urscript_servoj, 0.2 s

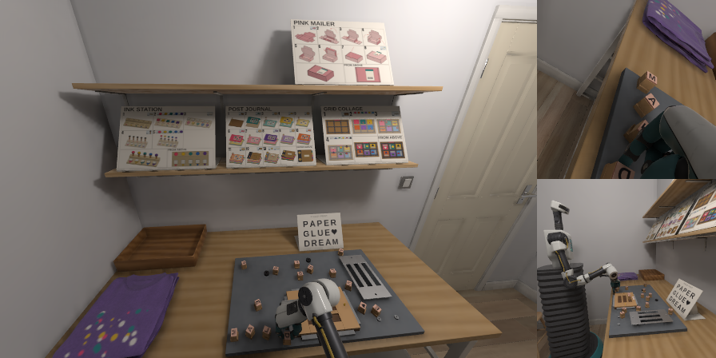R joints 8 10 104 45 -95 -59, 415 -181 49, 0 0 -100, 34 94 0, 7, tips 15 30 124, 16 60 125, 7 44 69, -10 40 61, -21 40 55. Torso joints 456. Base. Camera 81 -28 757, 90 -24 -37, -26 -96 0
servoj([0.1444, 0.1758, 1.8191, 0.7794, -1.6606, -1.0318])
rq_move(237)
set_thumb([0.015, 0.030, 0.124])
set_index([0.016, 0.060, 0.125])
set_middle([0.007, 0.044, 0.069])
set_ring([-0.010, 0.040, 0.061])
set_little([-0.021, 0.040, 0.055])
set_torso([0.456])
set_base([0.000, 0.000, 0.0000])

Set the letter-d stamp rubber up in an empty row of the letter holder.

servoj([0.1536, 0.1829, 1.8519, 0.7898, -1.6899, -1.0021])
rq_move(255)
set_thumb([0.016, 0.042, 0.120])
set_index([0.018, 0.048, 0.121])
set_middle([0.007, 0.044, 0.067])
set_ring([-0.010, 0.040, 0.058])
set_little([-0.021, 0.040, 0.053])
